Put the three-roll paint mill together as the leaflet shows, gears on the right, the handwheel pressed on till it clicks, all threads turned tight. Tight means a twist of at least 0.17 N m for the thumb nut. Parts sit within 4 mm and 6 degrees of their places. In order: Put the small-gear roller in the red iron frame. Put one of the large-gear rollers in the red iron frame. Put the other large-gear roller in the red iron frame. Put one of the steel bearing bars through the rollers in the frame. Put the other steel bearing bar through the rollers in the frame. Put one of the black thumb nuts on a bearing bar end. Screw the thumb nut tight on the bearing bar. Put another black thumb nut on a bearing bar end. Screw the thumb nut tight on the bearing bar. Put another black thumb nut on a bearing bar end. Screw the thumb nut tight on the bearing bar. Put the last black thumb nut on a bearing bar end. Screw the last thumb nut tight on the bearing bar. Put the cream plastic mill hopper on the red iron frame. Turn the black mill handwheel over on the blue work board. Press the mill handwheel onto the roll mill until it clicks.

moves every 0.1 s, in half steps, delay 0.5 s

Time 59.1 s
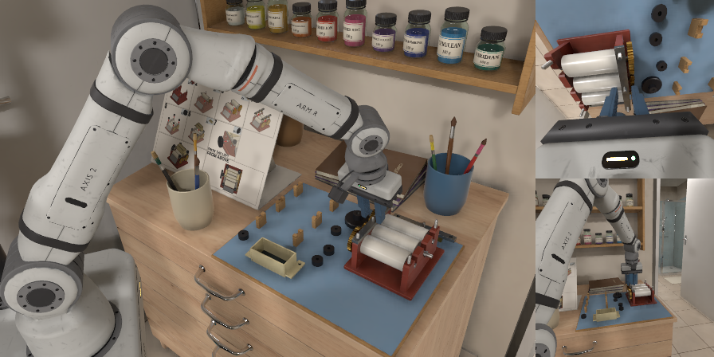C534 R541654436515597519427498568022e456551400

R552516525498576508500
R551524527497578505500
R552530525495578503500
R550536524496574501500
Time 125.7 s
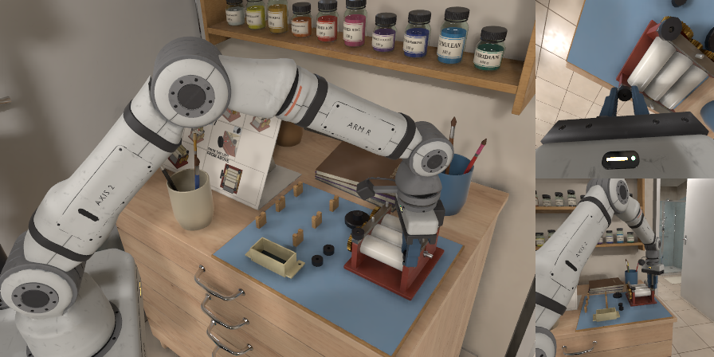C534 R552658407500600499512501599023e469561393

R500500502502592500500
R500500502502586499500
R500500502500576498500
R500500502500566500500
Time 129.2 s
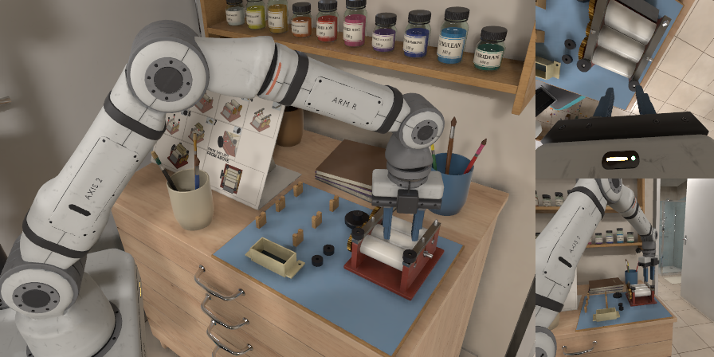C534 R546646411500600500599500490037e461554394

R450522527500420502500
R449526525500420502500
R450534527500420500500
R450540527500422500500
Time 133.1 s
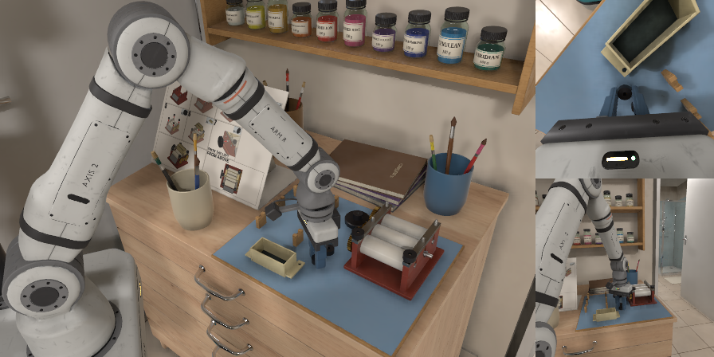C534 R511679429500600501472499596023e454551404

R555424501498430500500
R561434502500420500500
R565446501500416500500
R565456501498414500500
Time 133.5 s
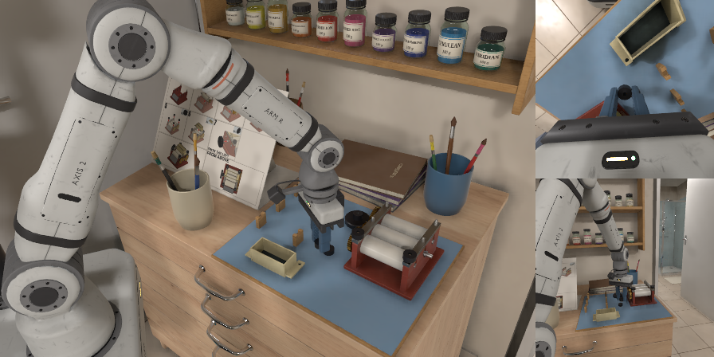C534 R515663429500600501457499590023e448546401

R565464501498414500500
R565470501498416500500
R565476501500416500500
R565484501500414498500
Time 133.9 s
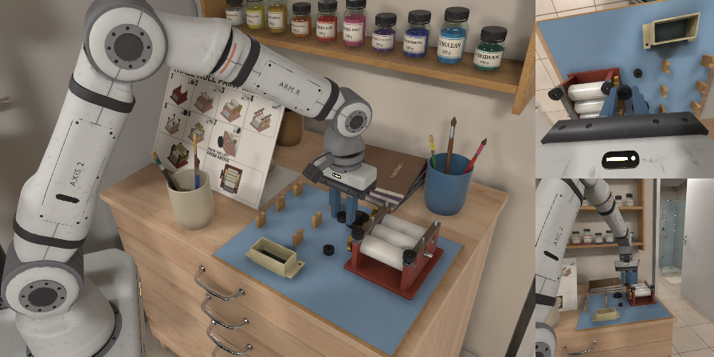C534 R528649429500600501415499552023e450548400

R565490501500414498500
R565496501500416500500
R565504501500416500500
R565514501500416498500
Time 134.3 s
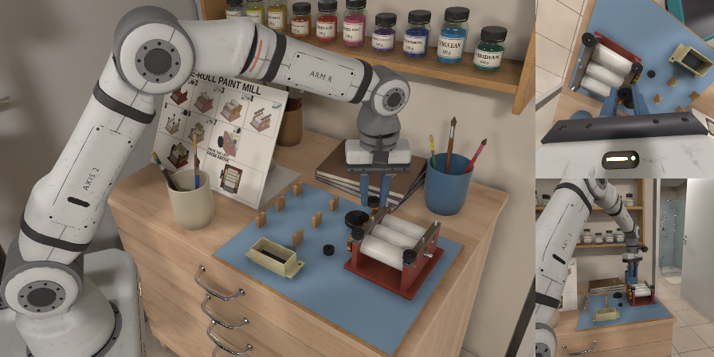C534 R540642430499600500400499498023e457552401

R563524503500416498500
R555538501500426498500
R547546501500438500500
R533542502500456500500
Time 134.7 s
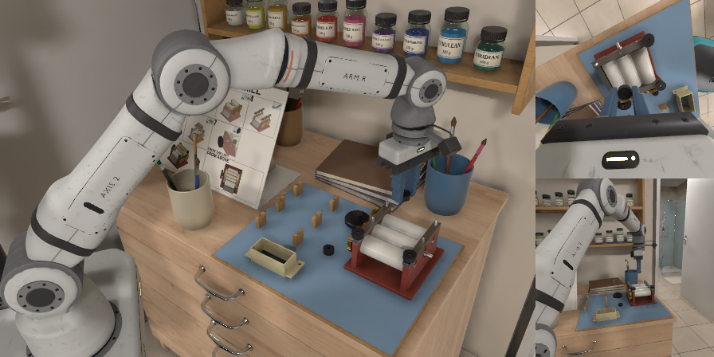C534 R555641430499600500421499438023e467561403

R518536500500474498500
R506520499
R502504499500498500500
R500500500
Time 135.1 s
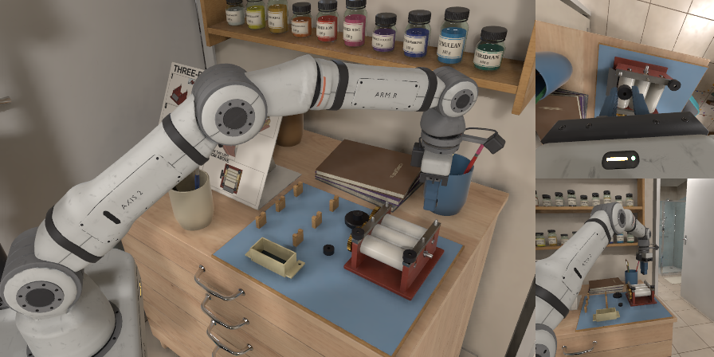C534 R569648431499600500473500404023e481578405

hold
hold
R498502500500500498500
R496506501
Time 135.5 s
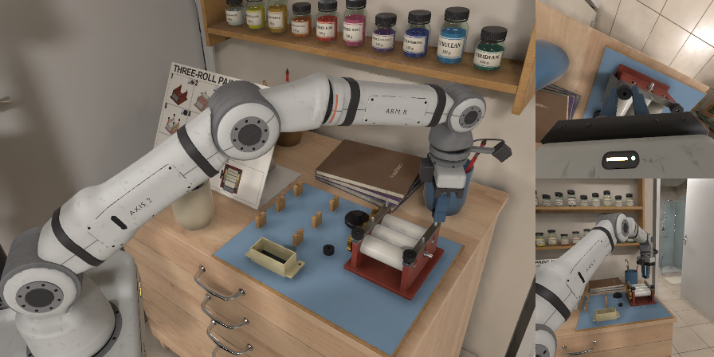C534 R571653431500600500485500401023e483582405

R496508501
R498508500
R500508500
R500508500
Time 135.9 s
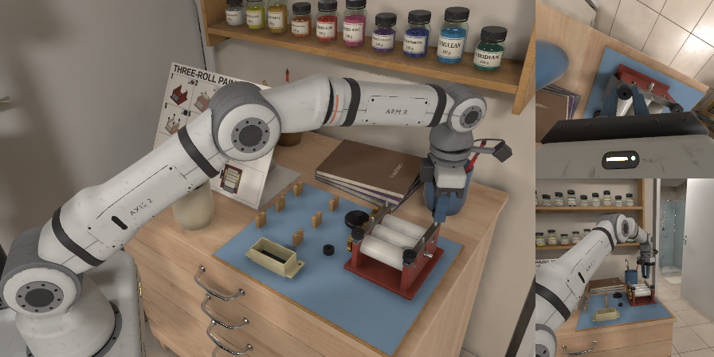C534 R571654431500600500485500401023e483582405

R500510500
R500508500
R500504500
hold
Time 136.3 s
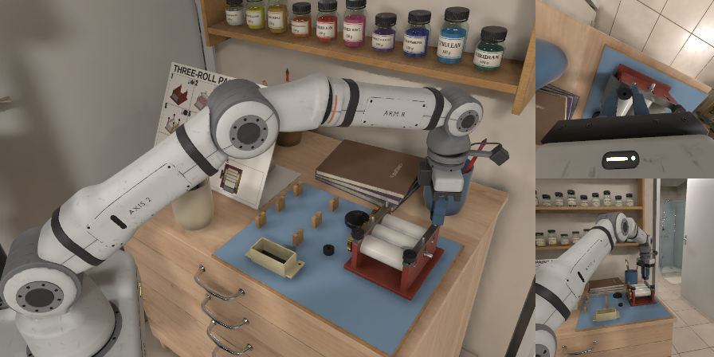C534 R571655431500600500485500401023e483581405

hold
R498500500500546500500
R498500500500594500500
R498500500502612500500
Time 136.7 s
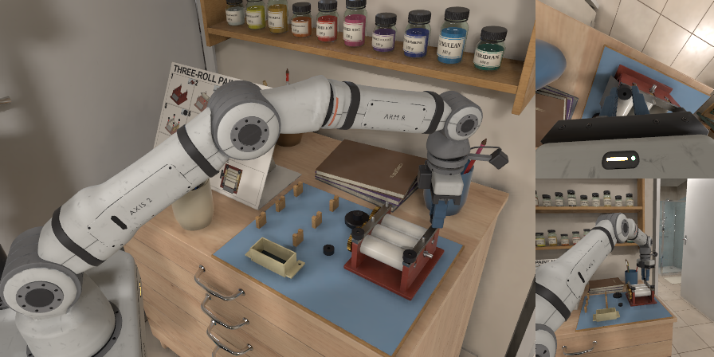C534 R571657431500600500485500401023e483582405

R498500500502614500500
R498500500502614500500
R498500500502614500500
R498500500500616498500
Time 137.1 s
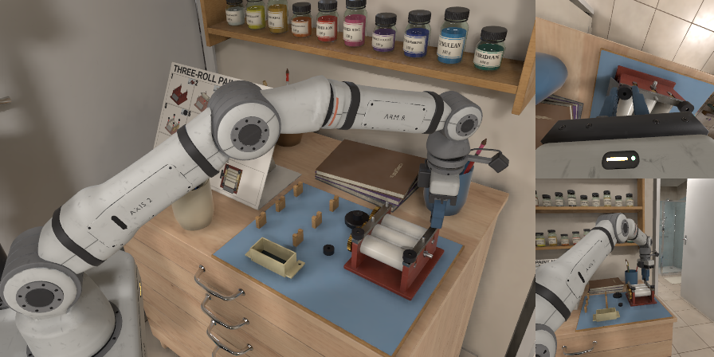C534 R571657431500600500453500412023e483582406

R498500500500616498500
R496500499502614500500
R496500499502614500500
R496500499502614500500
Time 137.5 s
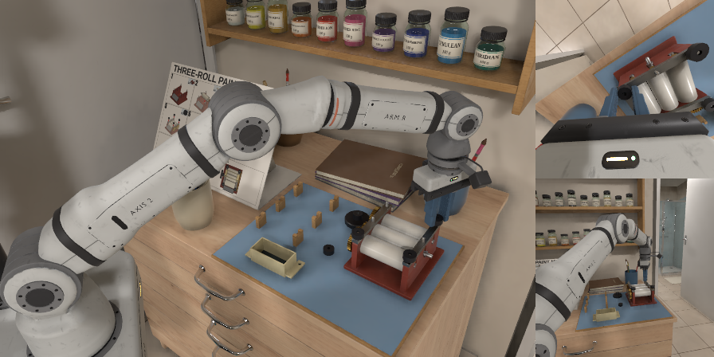C534 R571657431500600500403500478023e483582406

R496500499500614500500
R496500499502614500500
R496500499502614500500
R496500499502614500500
